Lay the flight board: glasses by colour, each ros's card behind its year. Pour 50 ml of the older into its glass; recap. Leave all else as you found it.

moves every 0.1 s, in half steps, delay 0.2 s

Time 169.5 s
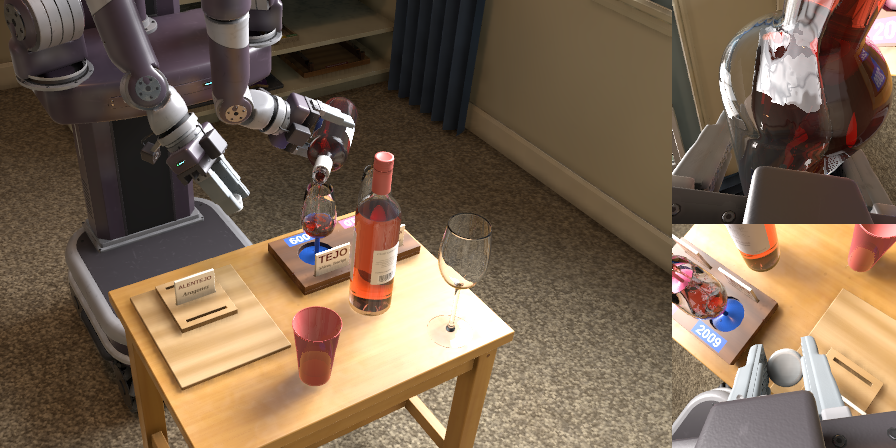C537 R472686509560579485476500403030e409583544 L514690571581549532449586497076e466594547

hold
L498510499490500497500
L497524498477500497500
L498524499475500496500
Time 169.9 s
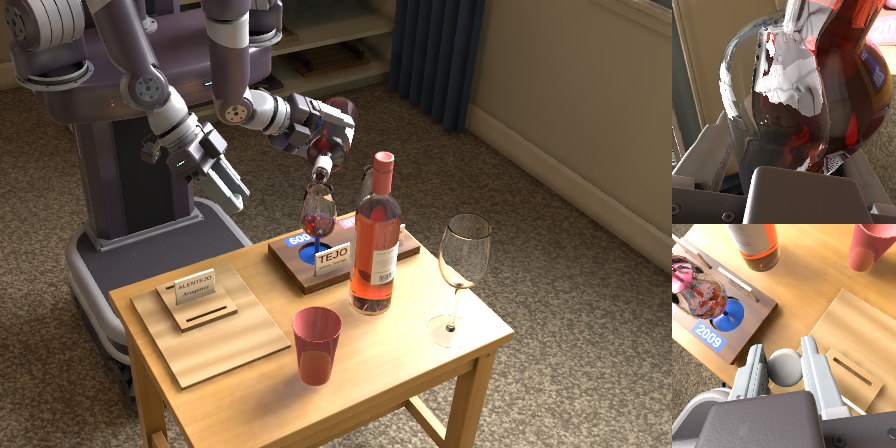C537 R472686509560579485476500403030e409583544 L514690571581549532449586498076e466594547

L497518500477498494500
L498510503477496494500
L498502503481496495500
hold
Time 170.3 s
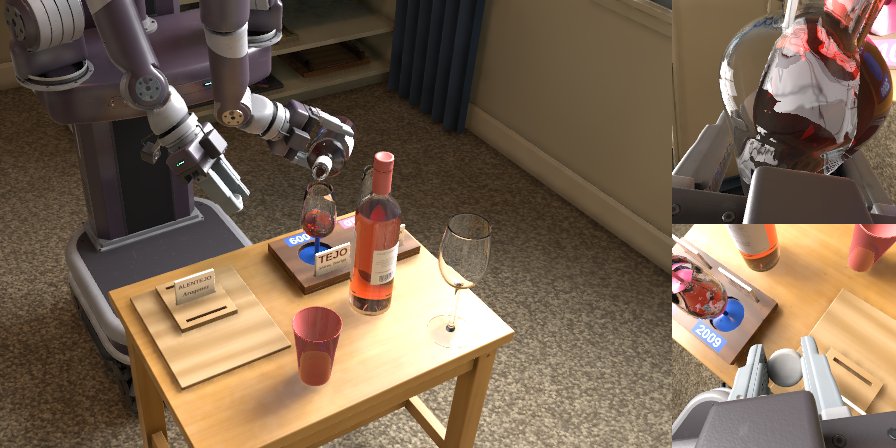C537 R472686509560579485476500403030e409583544 L514696570582552522452585480076e465599547

hold
hold
hold
hold
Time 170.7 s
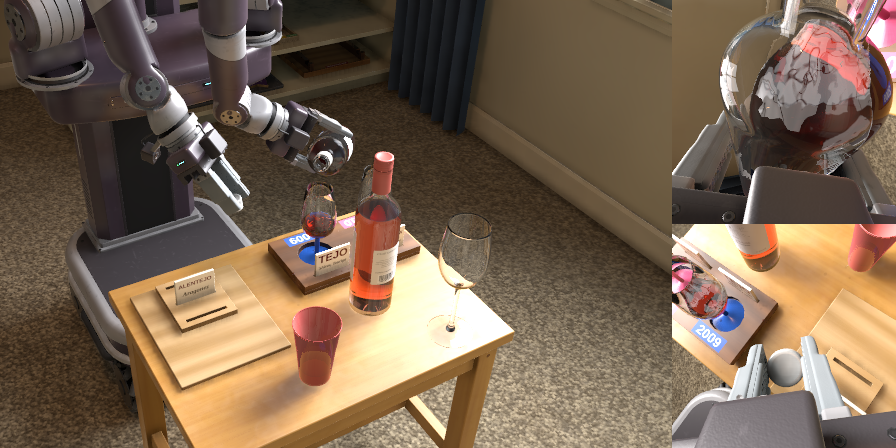C537 R472686509560579485476500403030e409583544 L514697570583553519453584471076e465600547

hold
hold
hold
L498500496493498497500
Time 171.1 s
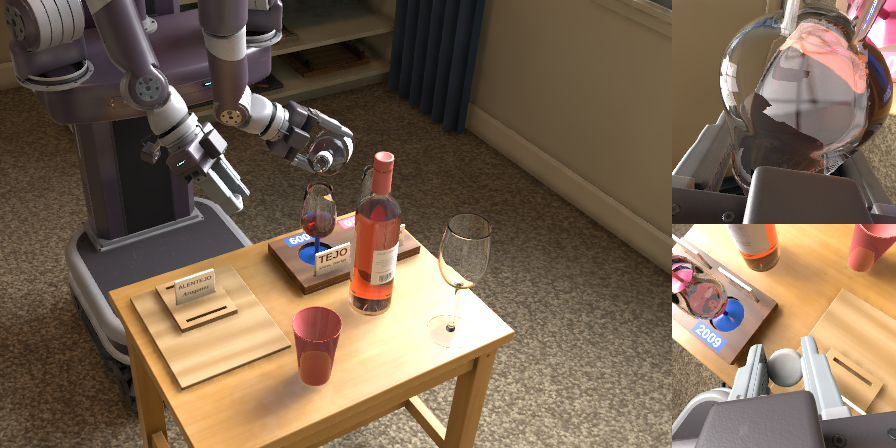C537 R472686509560579485476500403030e409583544 L514697570583553519453584472076e465600547

L499504489484498495500
L497510482474496494500
L495512478467496497500
L499506479476508511500
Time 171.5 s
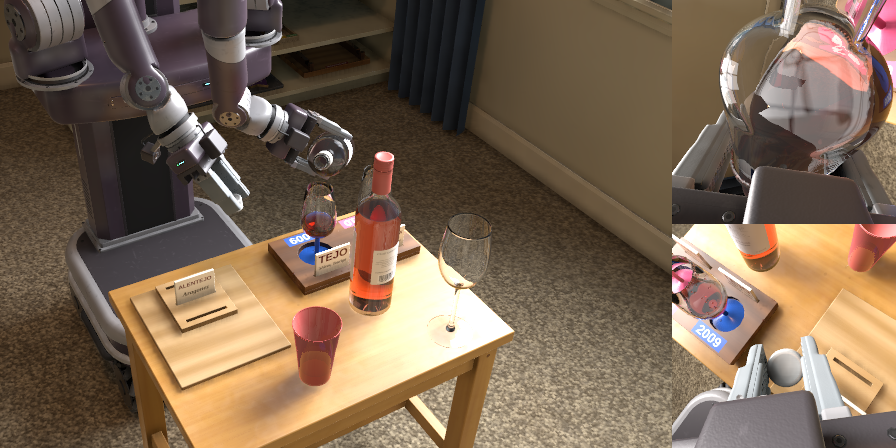C537 R472686509560579485476500403030e409583544 L514698569584553516455582465076e464601547

L505496481486520527500
L506490487491526537500
L505488491493530538500
L503486493494532536500
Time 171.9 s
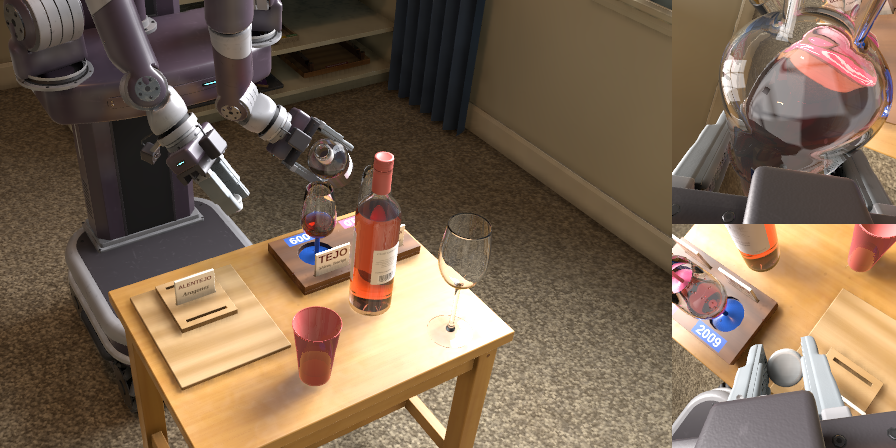C537 R472686508560579485477500403030e409583544 L514701563576565496441566453076e473594553

L502484494495534535500
L499482494494534533500
L495482493489534532500
L489482494483534530500
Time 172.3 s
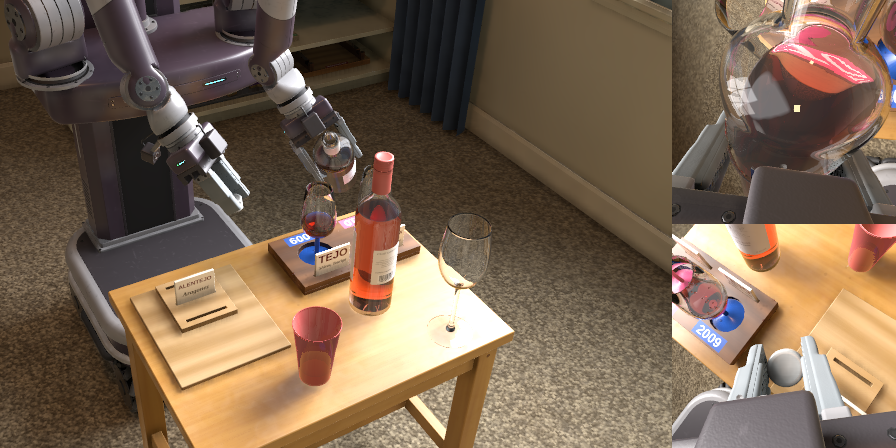C537 R472686509560579485477500403030e409583544 L515700561550583476415542469076e492582569

L480484497482536529500
L460486496483538527500
R498496503 L442486492482540526500
R494478513500494503500 L424490493487542526500
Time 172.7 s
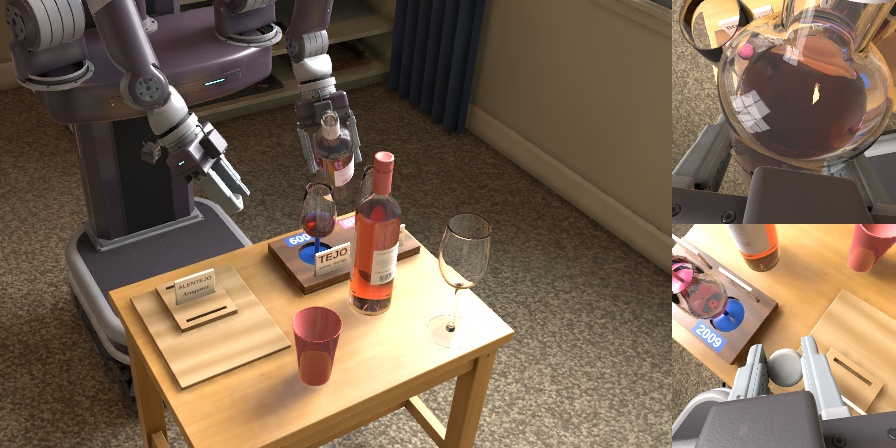C537 R472686509560579485477500403030e409583544 L512698559523588458403519487076e502578581

R492456527500488503500 L415492491488542524500
R487432538500482503500 L406496486485542522500
R481412549501476506500 L400500484484544520500
R474402558501470508500 L399506478479544519500
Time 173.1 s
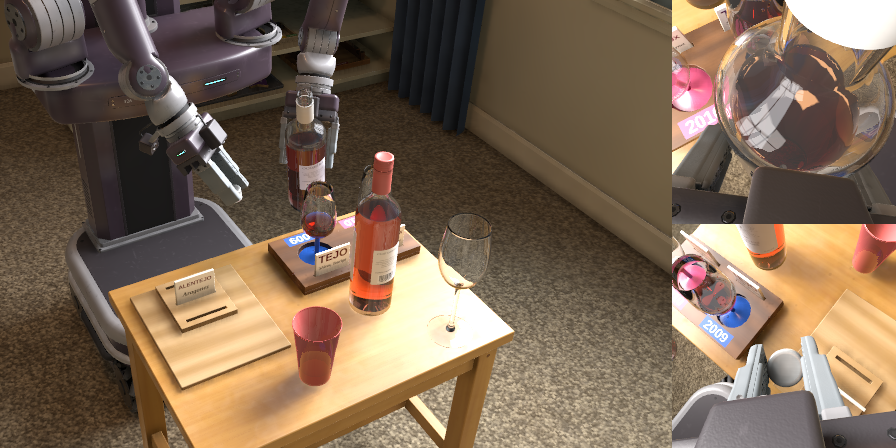C537 R472681511559580488481499402030e407579545 L496697557490583446401499516075e509580583

R467402563501466508500 L403510474473542517500
R464406571501464508500 L406512473470538515500
R460414578501462508500 L410512474469536513500
R457436589500462510500 L419514476470534509500
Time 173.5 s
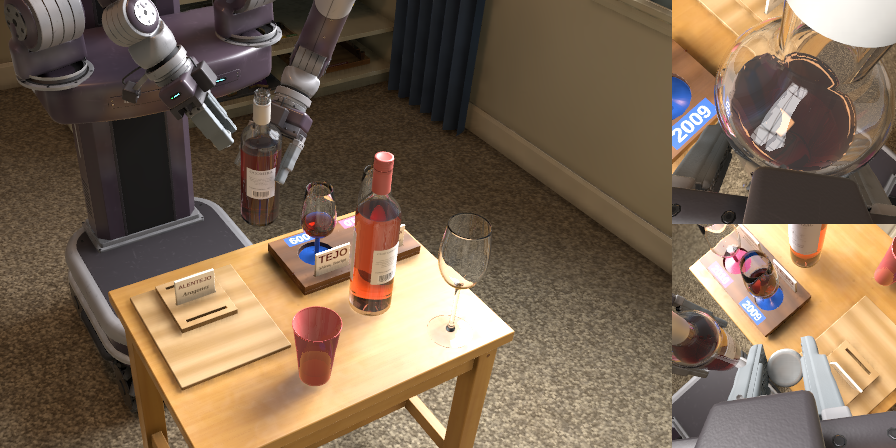C537 R466658525556583501504498400030e396557556 L472700550457568441415490551075e511597570

R460462591501464511500 L435512479474528507500
R475492570502472507500 L456508485481520505500
R489518542502482504500 L472504490486512502500
R501532521 L485500496492506501500
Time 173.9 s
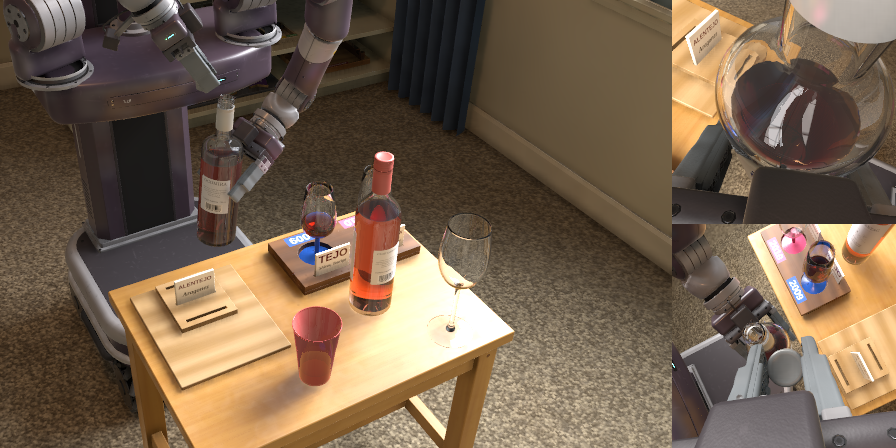C537 R458647543549586514530498405030e385554565 L455704545439552440429497571075e505611560

R505534509
R503520505
hold
hold
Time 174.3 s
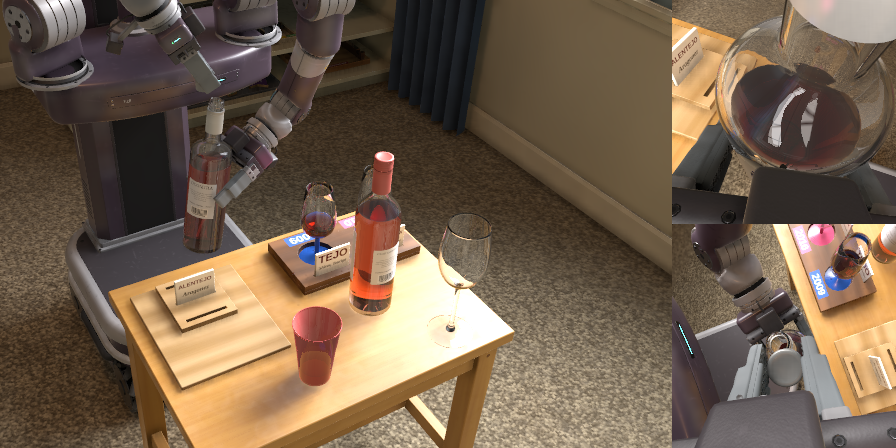C537 R458654547547587518535500406030e389555562 L453705544436549441432500573075e504613558

Re519484489
hold
hold
R502502504497498507490
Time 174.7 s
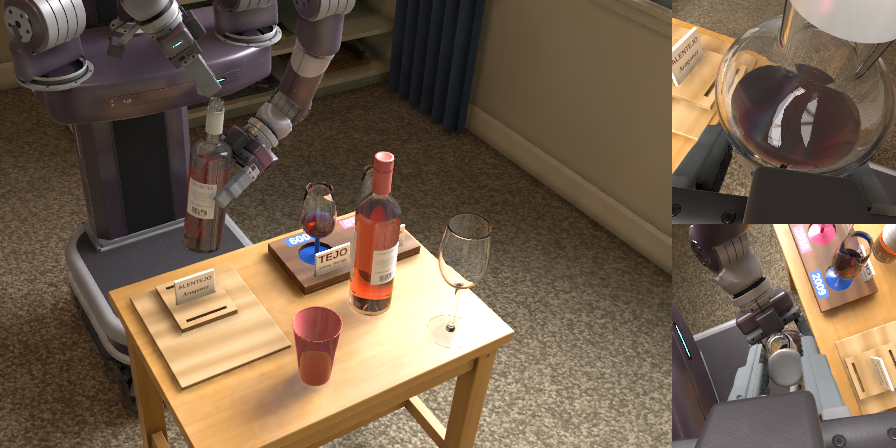C537 R458654547547587517535500406030e389555562 L453705544436549441432500573075e504613558

R507506508493498515500
R511510512488500521500
R516512512487500526500
R517512514486500527500
